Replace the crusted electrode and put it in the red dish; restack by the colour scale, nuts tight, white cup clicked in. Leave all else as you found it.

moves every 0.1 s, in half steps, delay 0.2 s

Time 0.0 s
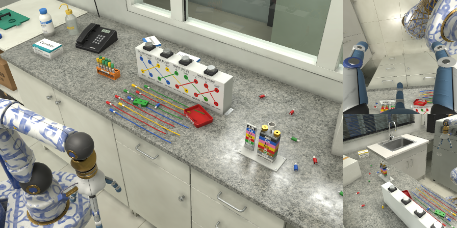C540 R432732423499600501476499597142t500418647i571541647m429541647e359661456

hold
R500494500
R500480500e500482500
R500464500e500464500
R500452500e500456500
R500450500e500458500
R500454500e500458500
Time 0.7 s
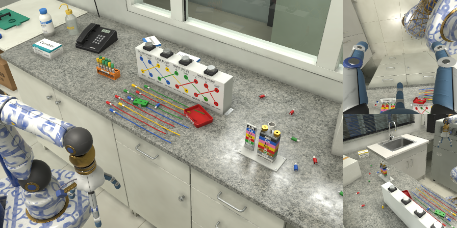C540 R432725423499600501476499597142t500418647i571541647m429541647e358655456

R500464500e500458500
R500478500e502462500
hold
hold
hold
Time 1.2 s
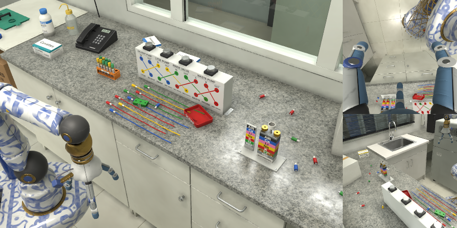C540 R432717423499600501476499597142t500418647i571541647m429541647e359646456

hold
hold
B501499502
B506497507
B512493514
R504500500 B519489522
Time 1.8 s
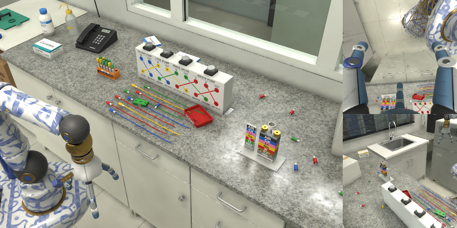C540 R433717423499600501476499597142t500418647i571541647m429541647e360646456

B525485529
B531482536
B537479542
B541478547
B545476552
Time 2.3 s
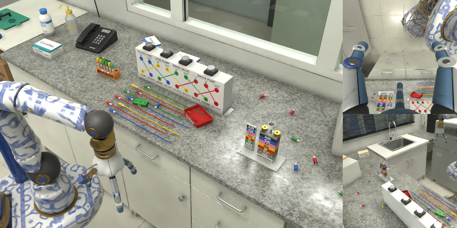C540 R453717429499600500465499594142t500418647i571541647m429541647e376646452

B547474555
B550472557
B551472558
B552473559
B551473559
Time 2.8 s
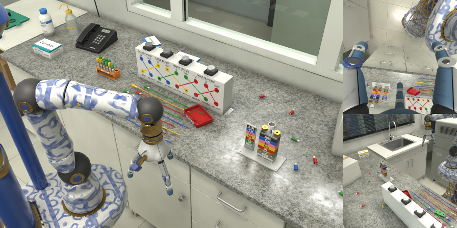C540 R485717443499600500446499584142t500418647i571541647m429541647e405646451

B549473557
B547474555
B544476550
B539478546
B534481540
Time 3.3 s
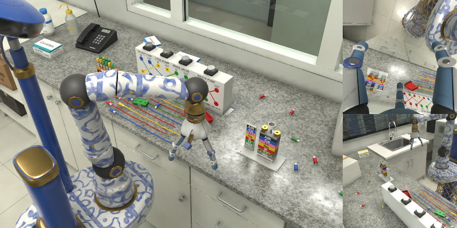C540 R515717464499600500430499571142t500418647i571541647m429541647e435646455

B529483534
B524486527
B518490521
B511494513
hold
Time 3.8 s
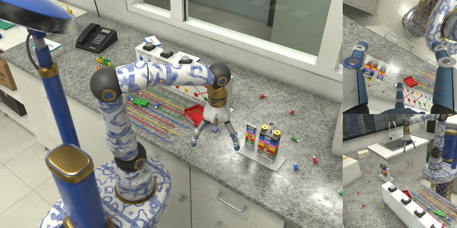C540 R529717479499600500422499563142t500418647i571541647m429541647e451646461

hold
hold
hold
hold
hold
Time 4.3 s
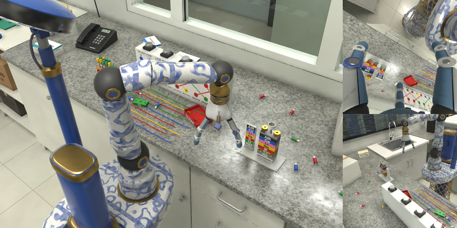C540 R530717480499600500421499562142t500418647i571541647m429541647e452646461

hold
R512502508500504500500t500505500i495497500m505497500
R526504516500508500500t500511500i491495500m509495500
R550506532500512500500t500511500i490494500m510494500
R569510547500518500500t500509499i491495499m509495499
R589514560500524500500t500507500i491495500m509495500
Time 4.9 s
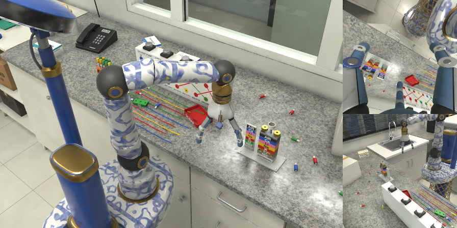C540 R534717483499600500424499565131t500426647i564537647m436537647e457645466

R602514566500528497500t500505500i490494500m510494500
R606514570500530497500t500506500i490494500m510494500
R606516570501532499500t500507500i490494500m510494500
R609516570501532499500t500508500i490494500m510494500
R606516568503530497500t500508500i490494500m510494500
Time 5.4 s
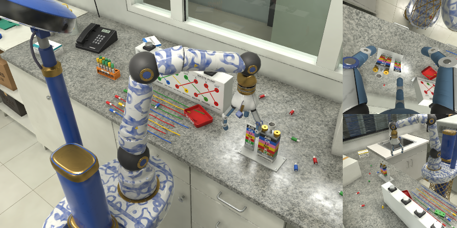C540 R559721500499600499441500581101t500438647i549528647m451528647e482651489

R595514562503526497500t500508500i490494500m510494500
R580512552500522497500t500508500i489494500m511494500
R558508537500516497500t500509500i489494500m511494500
R535506524503510497500t500511500i495497500m505497500
R515500511t500512500i495497500m505497500
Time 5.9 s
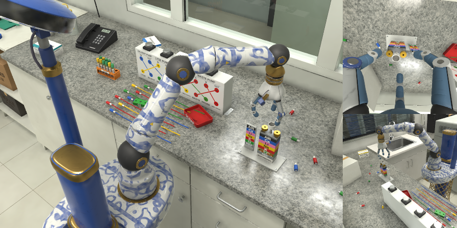C540 R583724516499600499462501593069t500450647i534519647m466519647e505667501

R503498503501502499500t500512500
Rt500504499i493496498m507496498
Rt500516495i478487490m522487490
Rt500504500i501500500m499500500
Rt500510498i492495497m508495497
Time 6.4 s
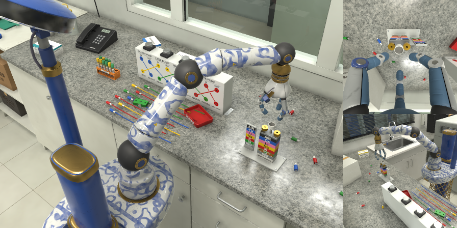C540 R586725518500600500466500594045t500465646i525514646m475514646e507668502

Rt500496502i511507504m489507504
hold
R500502500t500495502
R500508497i504502501m496502501
R495518493
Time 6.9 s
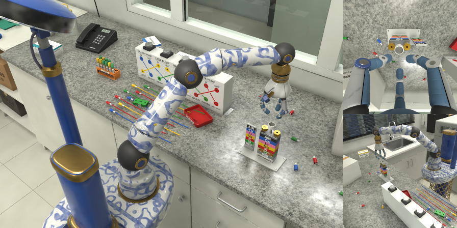C540 R586725518500600500466500594042t500470646i525514646m475514646e507668502

R492534488
R492546485
R494548489
R497544494
R499532499
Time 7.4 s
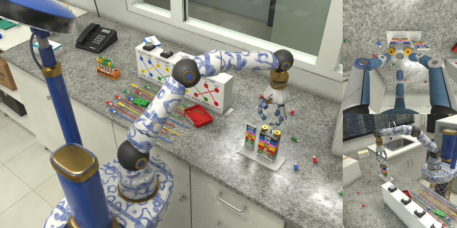C540 R585733515500600500466500594046t500469647i527515646m473515646e505667502

R500522500
hold
hold
hold
R500500500t500505500i496498500m504498500
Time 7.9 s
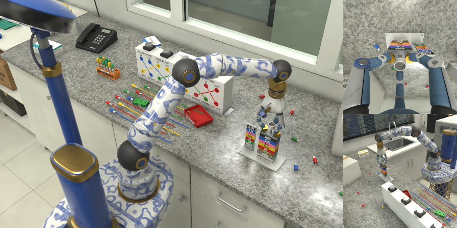C540 R585740515500600500466500594046t500469647i527515646m473515646e505667502

hold
Rt500505500
Rt500505500i496498500m504498500
Rt500505500i496498500m504498500
Rt500505500i496498500m504498500
Rt500505500i496498500m504498500
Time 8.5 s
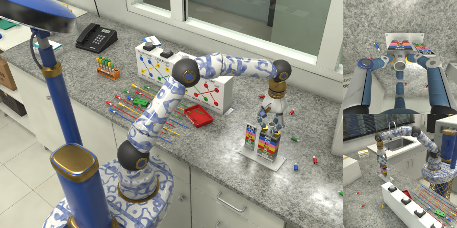C540 R585740515500600500466500594034t500476647i522513646m478513646e505667502

Rt500505500i496498500m504498500
Rt500503500i496498500m499500500
Rt500500499i499499500m499500500
Rt500509496i491494495m511493495
Rt500515493i484490491m520489490
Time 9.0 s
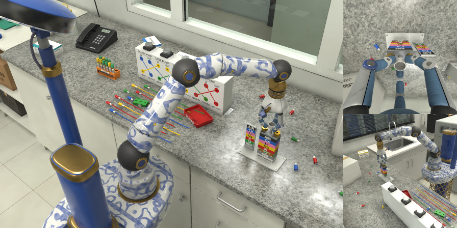C540 R585740515500600500466500594024t500481647i517510646m481511646e505667502

R500496500i485491492m518490491
R500488500t500515492i483491490m519489489
R500478500t500516492i481490489m520488488
R499474499t500514493i482491490m519488489e496500504
R500466500500504500500
R497456503500508500500
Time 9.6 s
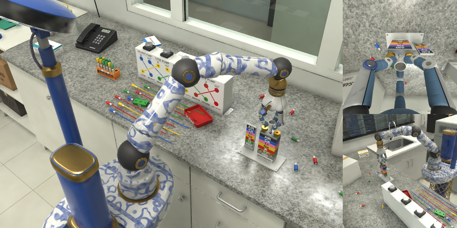C540 R585736515500600500466500594021t500483646i517509646m482511646e505667502

R493458513500520500500
R486472528500534500500
R474496552500556500500t500515493i481491490m520488489
R464520575501578501500t500517491i478490487m522486486
R456544590501596501500t500519490i476489485m525485484
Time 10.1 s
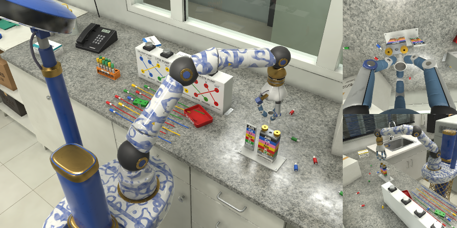C540 R582728521500600500492500600021t500483646i517509646m482511646e502666505

R455560594501606501500i475488484m526484483
R456572593500610500500e466522567
R458580587500612500500t500519490e469530569
R461588581503612500500e472536566
R465598571503612500500
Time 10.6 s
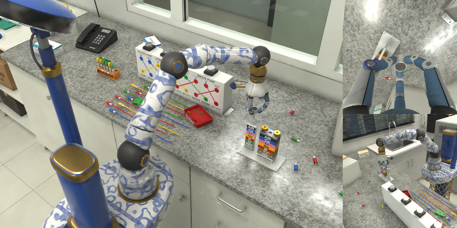C540 R570745545500600499577501564021t500484646i516509645m482510646e494671521

R471600555501606501500
R482594535500594500500
R491576519501570499500
R496554507501538499500
R499528501
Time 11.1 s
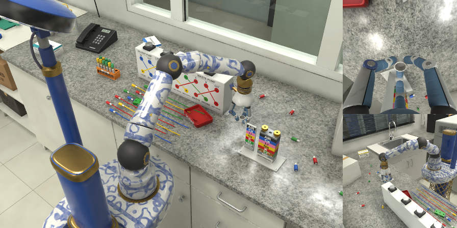C540 R564769558500600499598500481021t500484646i516509645m482510646e490682534

R499510499t500517491i478491487m524486485
R499502499t500513494i482493491m520489489
hold
hold
R500500500
R500504500
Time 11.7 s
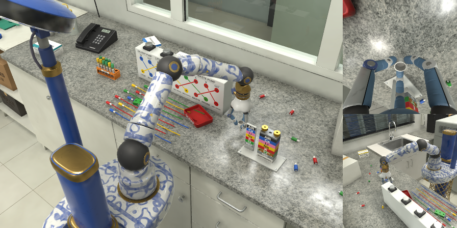C540 R563773558500600500597500476021t500483646i516510646m482511646e490684535

R500506500
R501506499500502500500
R501506499
R500506500
R500506500
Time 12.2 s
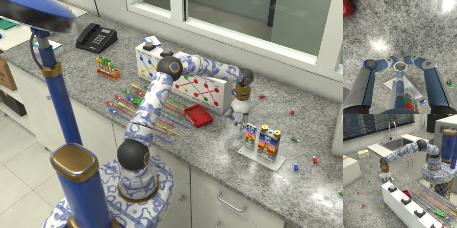C540 R564775558500600500597500475021t500483646i516510646m482511646e490684536

R500508500t500514493i480493489m521488488
R500500500t500517491i476490486m525486484
Rm525486485
R500500500
hold
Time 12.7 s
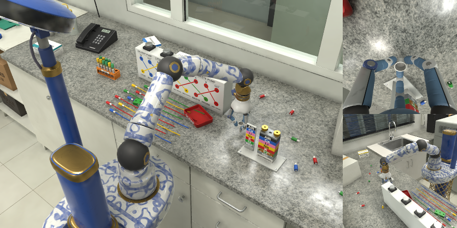C540 R564775558500600500597500475021t500484646i516510645m482510646e490684536

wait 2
Rt500510495i485494493m516492492
Rt500502499i497499499m503498499
Rt500499500i501500500m499500500
Rt500499500i501501500m499500500
Rt500498500i501501500m499501500
Rt500498500i502501500m499501500
Rt500491500i506503500m495503500
Ri506503500m495503500
